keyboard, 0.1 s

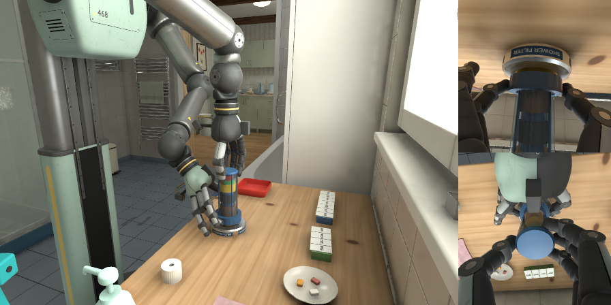R -5 227 666, 1 100 0, 37 0 93, 45, tips 0 -31 144, 23 20 145, 0 31 147, -23 22 146. L -11 342 668, 63 71 -31, 43 0 90, 65, tips 0 44 145, 23 -78 144, 0 -39 147, -23 -84 143. Base. Camera 385, 0 25 97, 100 0 0

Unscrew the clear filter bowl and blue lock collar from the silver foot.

R> x15 L> a1 r1 s1 q7 x15 ring 0 2 1
